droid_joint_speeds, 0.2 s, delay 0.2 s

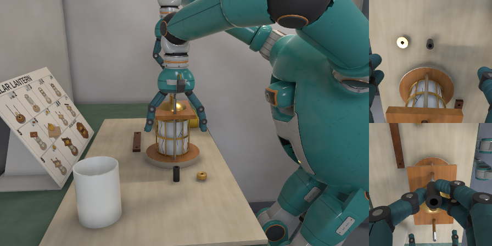R joints 137 54 -87 91 -63 93 65, 489 -76 285, 0 -1 -100, -100 -2 0, 6, tips 0 -12 145, 12 13 146, -12 10 146. L joints 129 64 -97 105 -71 78 64, 489 145 169, 0 -1 -100, 100 1 0, 124, tips 0 71 146, 12 -70 147, -12 -70 147. Torso joints 408. Base. Camera 549 830 403, -11 -94 -31, -99 11 1

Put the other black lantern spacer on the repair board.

[-0.25, 0.31, -0.05, 0.29, -0.19, -0.17, -0.12, 1.00, 0.000, 0.000, 0.000, 0.000, 0.000, 0.000, 0.000, 0.000, 0.000, 0.17, -0.49, 0.17, -0.35, 0.18, 0.17, 0.22, 0.00, 0.000, 0.000, 0.000, 0.000, 0.000, 0.000, 0.000, 0.000, 0.000, 0.000, 0.000, 0.000, 0.00]
